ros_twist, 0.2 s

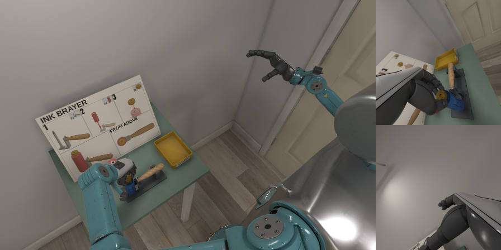R 465 -190 419, 30 95 4, 93 -30 19, 96, tips 15 -12 123, 21 106 124, 4 106 125. L 492 355 122, -1 1 -100, -54 84 1, 19, tips 15 -31 124, 24 -64 125, 6 -65 125. Base. Camera 77 450 976, 45 -40 -80, -60 -80 6

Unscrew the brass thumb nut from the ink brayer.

right_twist: {linear: {x: 0.000, y: 0.000, z: 0.000}, angular: {x: 0.00, y: 0.00, z: 0.00}}
right_gripper: {position: 0.096}
right_thumb: {thumb_x: 0.000, thumb_y: 0.000, thumb_z: 0.000}
right_index: {index_x: 0.000, index_y: 0.000, index_z: 0.000}
right_middle: {middle_x: 0.000, middle_y: 0.000, middle_z: 0.000}
left_twist: {linear: {x: -0.005, y: -0.004, z: 0.001}, angular: {x: 0.06, y: -0.01, z: 1.56}}
left_gripper: {position: 0.005}
left_thumb: {thumb_x: -0.007, thumb_y: 0.052, thumb_z: 0.021}
left_index: {index_x: 0.003, index_y: -0.026, index_z: 0.010}
left_middle: {middle_x: 0.001, middle_y: -0.027, middle_z: 0.011}
cmd_vel: {linear: {x: 0.000, y: 0.000}, angular: {z: 0.00}}
